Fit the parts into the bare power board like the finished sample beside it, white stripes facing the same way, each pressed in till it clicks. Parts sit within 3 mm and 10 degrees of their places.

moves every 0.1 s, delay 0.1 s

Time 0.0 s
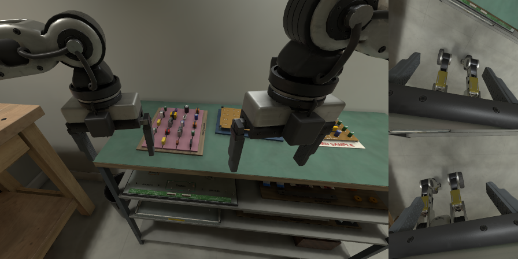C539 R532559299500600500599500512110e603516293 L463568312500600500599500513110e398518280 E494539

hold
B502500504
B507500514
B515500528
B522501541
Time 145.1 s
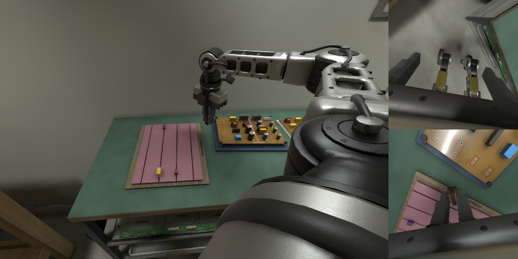C540 R514595378500600499569499427015e574535337 L416567263500600500563500578110e392517195 E450540

R524500527500537500500
R521502523500535500500
R516509518501528500500
R510516513501519499500
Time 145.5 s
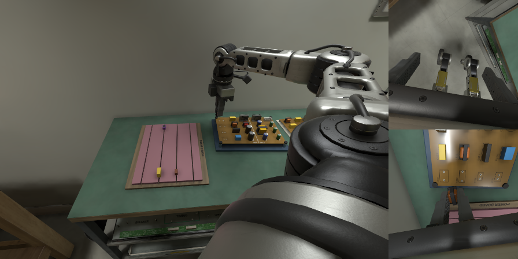C540 R525596390500600499519500402015e574535337 L416567263500600500563500578110e392517195 E450540

R506518507500510499500
R503516503500503500500
R501509500
hold
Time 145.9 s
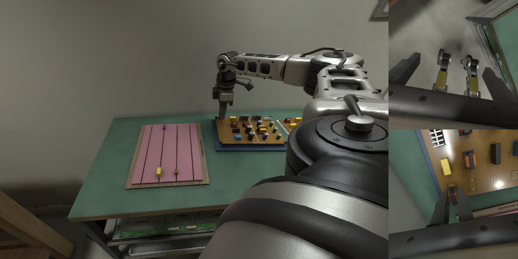C540 R528603394500600500501500400015e572536338 L416567263500600500563500578110e392517195 E450540

hold
hold
R500501500
R500503500
R500505500
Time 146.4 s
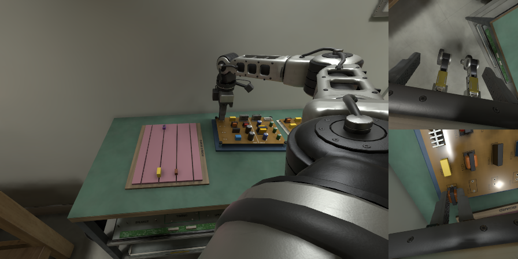C540 R528603394500600500501500400015e572536338 L416567263500600500563500578110e392517195 E450540

R499505500
hold
hold
hold
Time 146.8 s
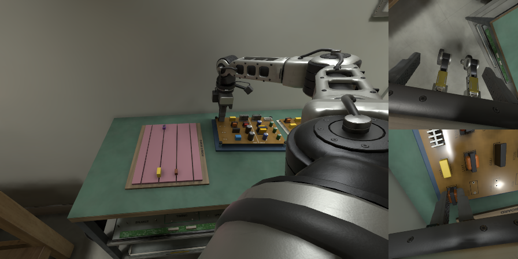C540 R528605394500600500501500400015e572536338 L416567263500600500563500578110e392517195 E450540

R500509500
R500517500
R500519500
hold
R500509500
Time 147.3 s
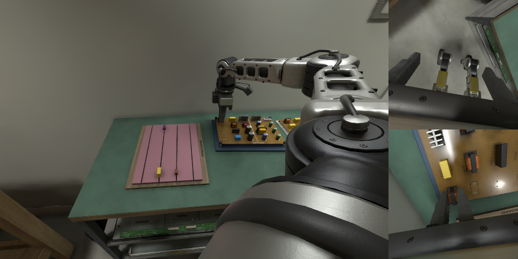C540 R528606395500600501501501400015e572537340 L416567263500600501563499578110e392518196 E450540

R500500500
R500498500
R500497500
hold
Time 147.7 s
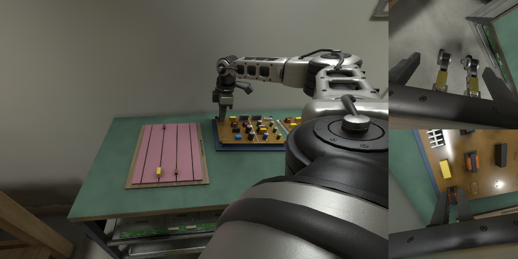C540 R528605394500600500501500400015e572536338 L416567263500600500563500578110e392517195 E450540

hold
R499497500500500500510
R499497500500500500506
hold
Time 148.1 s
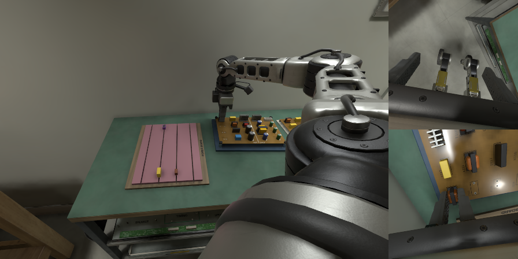C540 R528605394500600500501500400025e572537338 L416567263500600500563500578110e392517195 E450540

hold
R501495500
R501484499
R497480496500497500504
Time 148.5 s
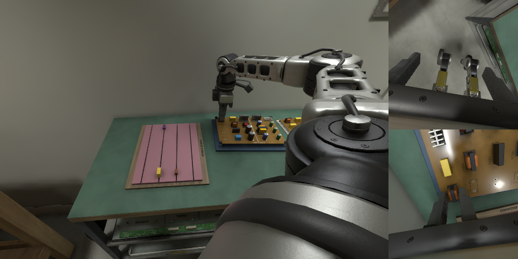C540 R528603394500600500501500400021e572536338 L416567263500600500563500578110e392517195 E450540

R492486491500493500500
R485493482500486500500
R476497471500477500500
R467500462499470500500
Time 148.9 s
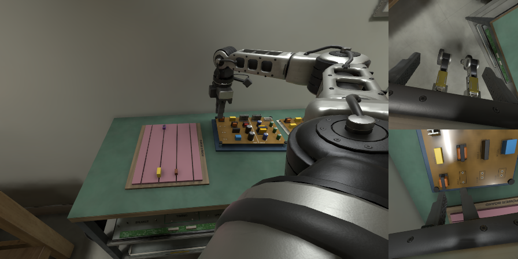C540 R523597388500600501517501401025e574535337 L416567263500600500563500578110e392517195 E450540

R462500456499467500500
R459501452500466500500
R459503451500467500500
R459504452499467500500
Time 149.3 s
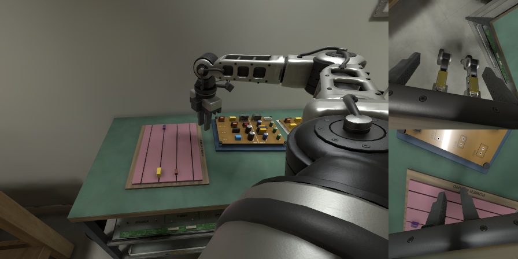C540 R507598368500600501563501422025e573536338 L416567263500600500563500578110e392517195 E450540

R458504452499467500500
R458504452500467500500e469506514
R459504451500467500500
R461503455499468500500
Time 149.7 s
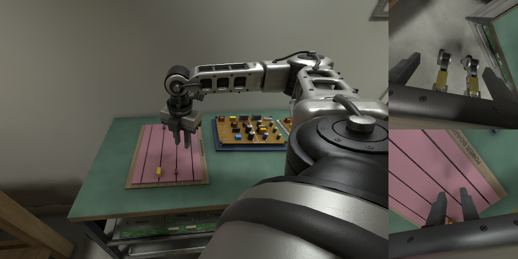C540 R488599347500600501593500462025e562538343 L416567263500600500563500578110e392517195 E450540

R466504460499470500500
R474504469499476501500
R483504480500484501500
R491503489500491500500
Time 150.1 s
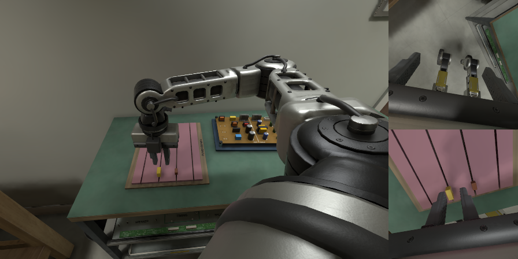C540 R475600331500600500600500502025e547542347 L416567263500600500563500578110e392517195 E450540

hold
R499500499
hold
hold
R500511501
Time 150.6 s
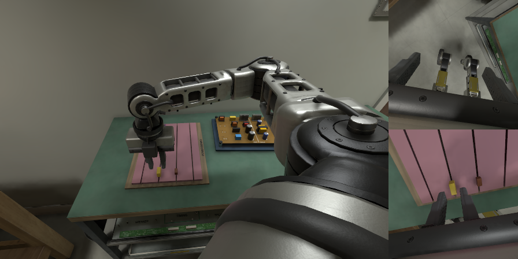C540 R474601329500600500600500508025e543543347 L416567263500600500563500578110e392517195 E450540

R500522501
R500520500
R500512500
hold
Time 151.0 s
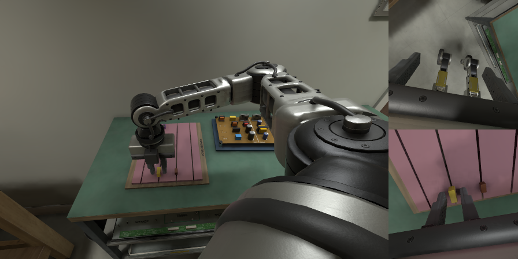C540 R474608329500600500600500507025e543545347 L416567263500600500563500578110e392517195 E450540

hold
R500500500500499500475
hold
hold
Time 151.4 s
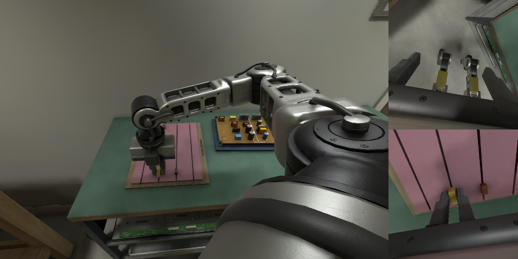C540 R474609329500600500600500508010e543545347 L416567263500600500563500578110e392517195 E450540

hold
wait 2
R500489500
R501478501500501500500
R504474505500505500500
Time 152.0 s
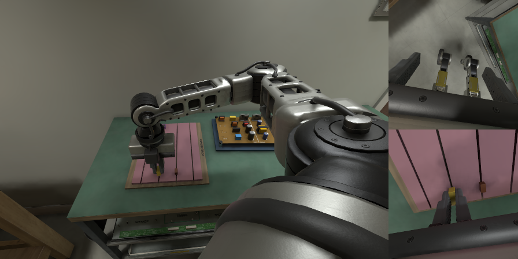C540 R474605329500600500600500508010e543545347 L416567263500600500563500578110e392517195 E450540

R511476510500509500500
R520481519500518500500
R528487528500527500500
R535493535500531500500
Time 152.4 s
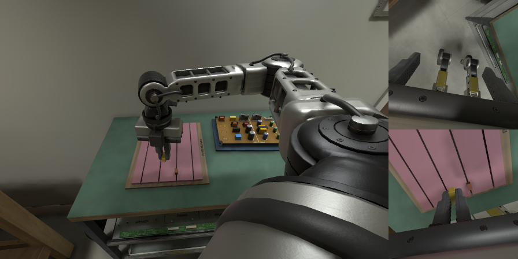C540 R480596335500600500599500487010e550541347 L416567263500600500563500578110e392517195 E450540

R539498539500532500500
R540500540500532500500
R540501540500532500500
R541501540500532499500
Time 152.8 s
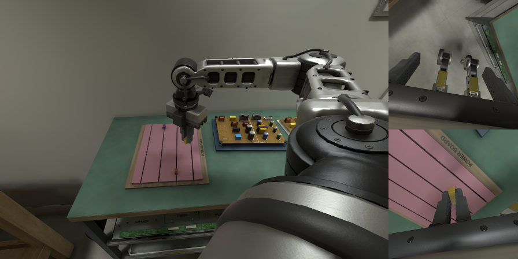C540 R497595353500600500581500442010e566537341 L416567263500600500563500578110e392517195 E450540

R540500540500532499500
R540500540501532500500
R540500539501531500500
R536500536500531500500
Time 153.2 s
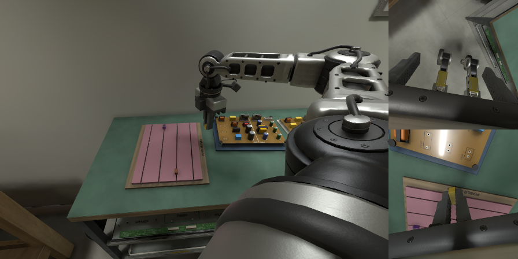C540 R515595370500600500544500410010e577534336 L416567263500600500563500578110e392517195 E450540

R531502531500530500500
R524509524501523499500
R517515517501516499500
R509518509500509500500
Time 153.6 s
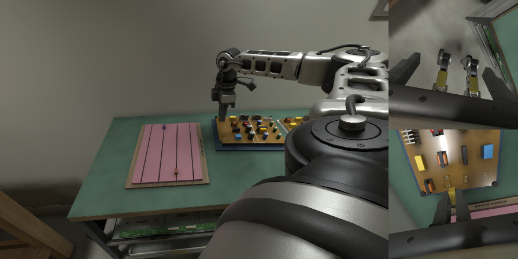C540 R527598383500600500506500400010e579534334 L416567263500600500563500578110e392517195 E450540

R503516503
R500509501
R500503500
hold
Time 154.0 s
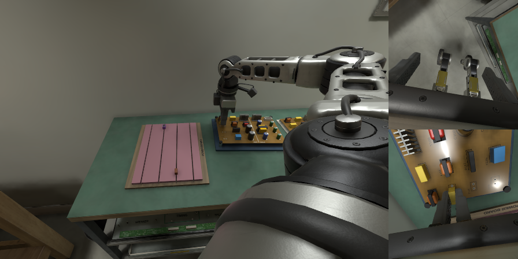C540 R528603384500600500501500400010e578534334 L416567263500600500563500578110e392517195 E450540

hold
R500501500
R500503500
R500504500
R500504500
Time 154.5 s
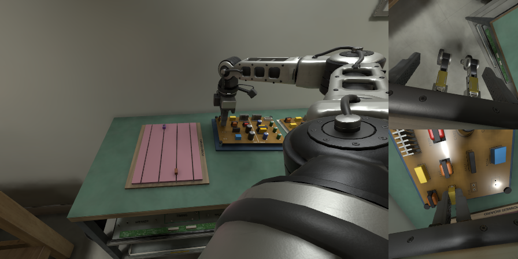C540 R529604384500600500501500400010e578534334 L416567263500600500563500578110e392517195 E450540

R500503500
hold
hold
hold
R499509500
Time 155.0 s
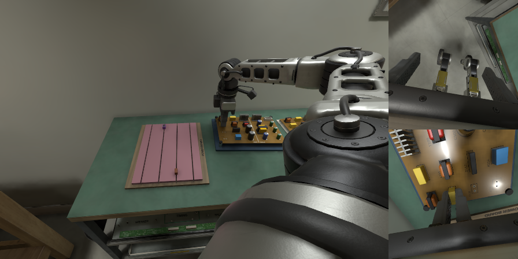C540 R529605384500600500501500400010e578534334 L416567263500600500563500578110e392517195 E450540

R500517500
R500519499
hold
R500509500
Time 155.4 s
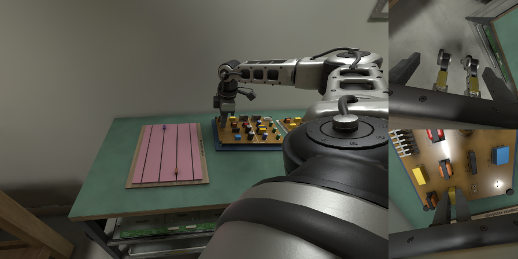C540 R529606386500600501501501400010e578535336 L416567263500600501563499578110e392517196 E450540

R500500500
R500497500
hold
hold
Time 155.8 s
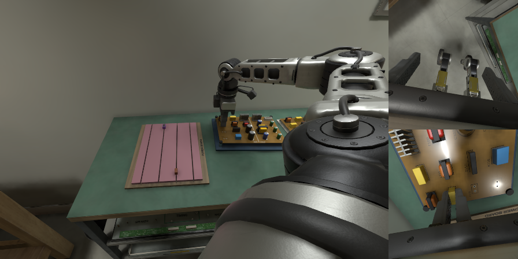C540 R529605384500600500501500400010e578534334 L416567263500600500563500578110e392517195 E450540

hold
R500497500500500500510
R500497500500500500506
hold
hold
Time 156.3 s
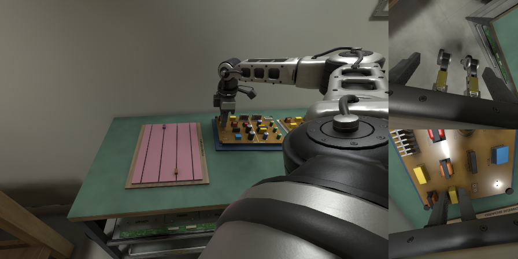C540 R529605385500600500501500400016e578534334 L416567263500600500563500578110e392517195 E450540

R500499499
R500490499
R499480499500499500507
R495481494500495500500
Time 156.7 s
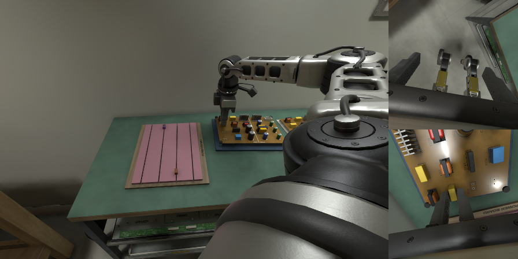C540 R528601384500600500501500400016e579534334 L416567263500600500563500578110e392517195 E450540

R490488488500488500500
R482495477500477500500
R474499466500467500500
R467500457500462500500
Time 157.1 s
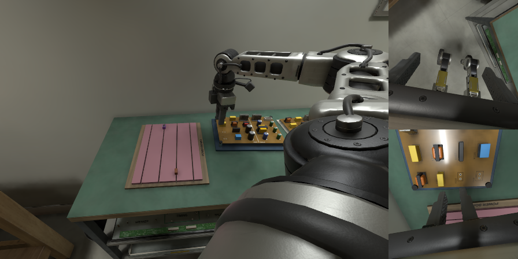C540 R522597377500600500527500404023e580533333 L416567263500600500563500578110e392517195 E450540

R463501453500461500500
R461502452499461500500
R462504452499461500500e481505514
R462505451500460500500e476505516
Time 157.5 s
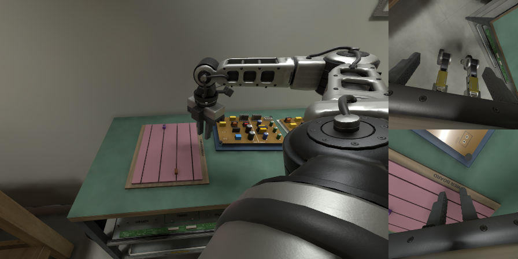C540 R506597356500600500576500435023e577535335 L416567263500600500563500578110e392517195 E450540

R463505452500461500500e471507516
R467505457499463500500
R472505464499467500500
R480505475500476500500
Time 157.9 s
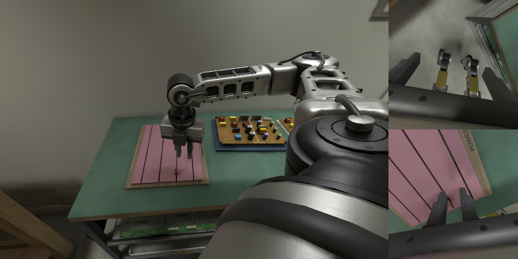C540 R491600336500600500599500488023e565538342 L416567263500600500563500578110e392517195 E450540

R487504484500485500500
R494503492499493501500
hold
hold
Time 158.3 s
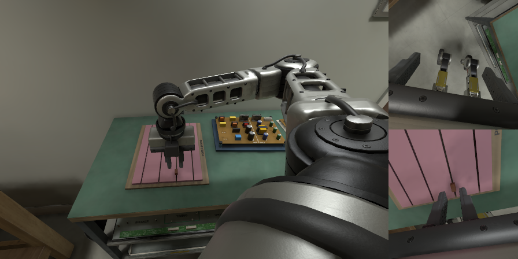C540 R487602330500600500600500508023e557541345 L416567263500600500563500578110e392517195 E450540

hold
R500512500
R500523500
R500520500
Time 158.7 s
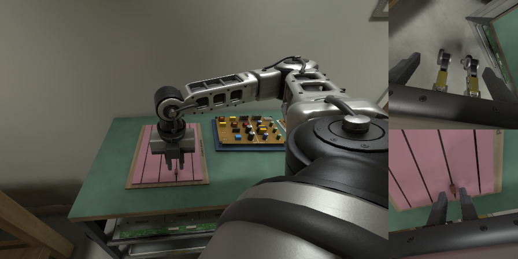C540 R487605330500600500600500508023e557541344 L416567263500600500563500578110e392517195 E450540

R500512500
R500505500
hold
hold
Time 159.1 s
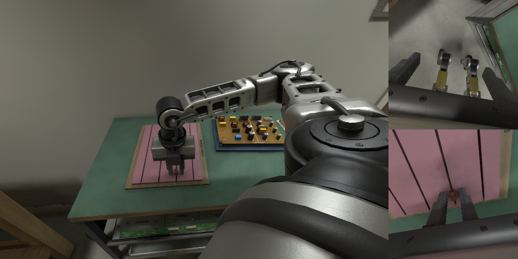C540 R487610330500600500600500508023e557543344 L416567263500600500563500578110e392517195 E450540

R500500500500500500477
hold
hold
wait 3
R500489500
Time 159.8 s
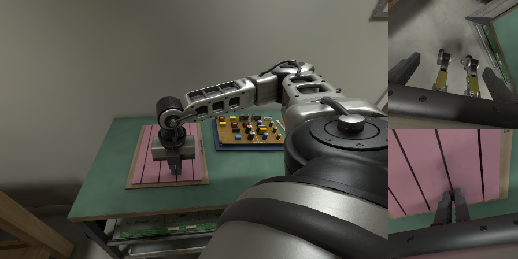C540 R487610330500600500600500508008e557543344 L416567263500600500563500578110e392517195 E450540

R500478501500501500500
R504474505500505499500
R510476511500511499500
R518481519500521500500
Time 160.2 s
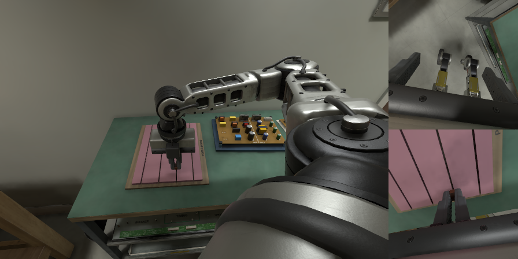C540 R487602331500600500600500505008e558541344 L416567263500600500563500578110e392517195 E450540

R526487527500531500500
R532494533500536500500
R535498537500538500500
R537500539500538500500
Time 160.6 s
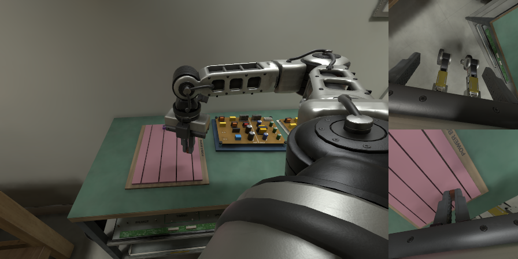C540 R498596342500600500593500463008e570537339 L416567263500600500563500578110e392517195 E450540

R537500539500538500500
R536500539501538499500
R536501538501537499500
R533501535500536500500
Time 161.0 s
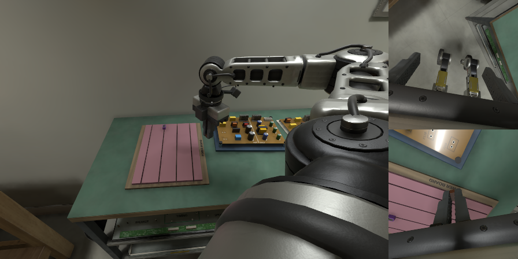C540 R514596359500600500557500418008e580533333 L416567263500600500563500578110e392517195 E450540

R529501530500535500500
R522508523501528499500
R515516516501519499500
R507518508500509500500
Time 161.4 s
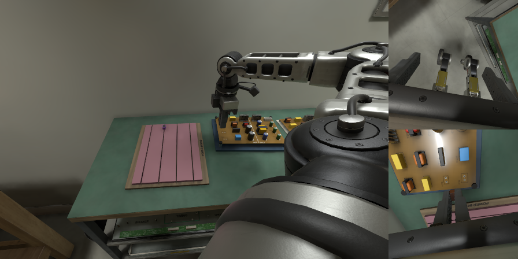C540 R526598373500600500510500400008e584532330 L416567263500600500563500578110e392517195 E450540

R503516503
R501510501500500500500
hold
hold
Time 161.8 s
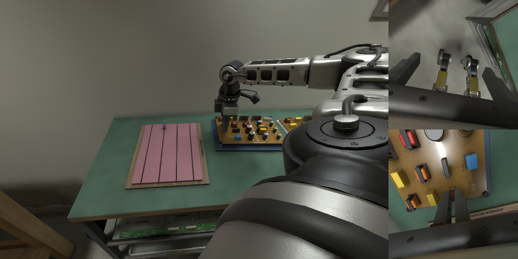C540 R529604375500600500501500400008e583532331 L416567263500600500563500578110e392517195 E450540

hold
R499501500
R499502500
R500504500
R500505500
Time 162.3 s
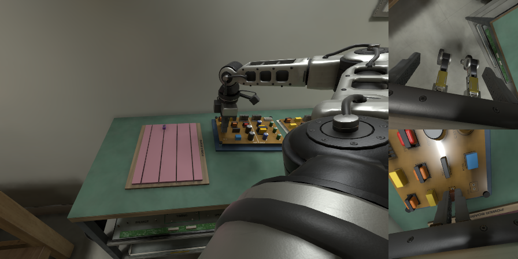C540 R528605375500600500501500400008e583532331 L416567263500600500563500578110e392517195 E450540

hold
hold
hold
R500509500
R500517500
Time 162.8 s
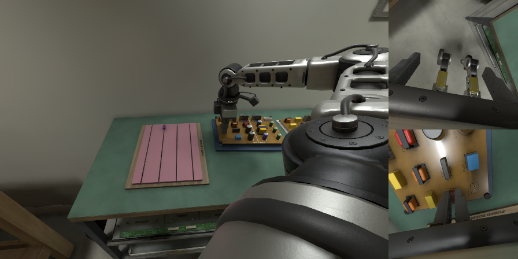C540 R528606375500600500501500400008e582532331 L416567263500600500563500578110e392517195 E450540

R500518500
hold
R500509499
R500499499
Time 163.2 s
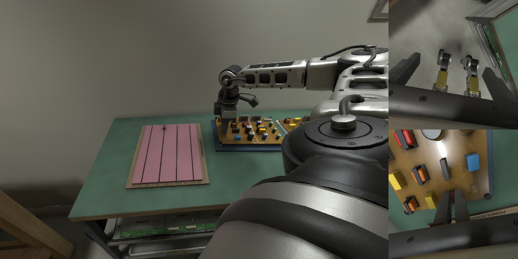C540 R528607376500600501501501400008e582533332 L416567263500600501563500578110e392518196 E450540

R500497499
hold
hold
hold
